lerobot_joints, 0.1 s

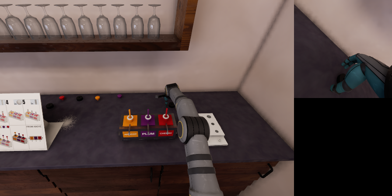R joints 3 61 6 46 -15 34 15, 726 0 63, 5 -1 -100, 99 -12 5, 60, tips 13 3 104, 17 76 105, 3 76 105. Torso joints 579. Base. Camera 24 159 662, 78 -3 -63, -4 -100 0
{"j1.pos": 2.6, "j2.pos": 60.5, "j3.pos": 5.9, "j4.pos": 46.1, "j5.pos": -15.3, "j6.pos": 34.3, "j7.pos": 14.8, "grip.pos": 74, "thumb_x.pos": 12.7, "thumb_y.pos": 3.1, "thumb_z.pos": 104.3, "index_x.pos": 17.4, "index_y.pos": 75.7, "index_z.pos": 105.5, "middle_x.pos": 3.4, "middle_y.pos": 75.6, "middle_z.pos": 105.2, "t1.pos": 578.6, "forward.pos": 0.0, "left.pos": 0.0, "turn_left.pos": 0.0}

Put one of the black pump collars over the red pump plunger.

{"j1.pos": 2.8, "j2.pos": 60.4, "j3.pos": 6.0, "j4.pos": 46.2, "j5.pos": -15.2, "j6.pos": 34.3, "j7.pos": 14.6, "grip.pos": 75, "thumb_x.pos": 12.9, "thumb_y.pos": 3.5, "thumb_z.pos": 104.3, "index_x.pos": 17.4, "index_y.pos": 75.9, "index_z.pos": 105.5, "middle_x.pos": 3.4, "middle_y.pos": 75.3, "middle_z.pos": 105.2, "t1.pos": 578.6, "forward.pos": 10.3, "left.pos": -25.7, "turn_left.pos": -0.1}
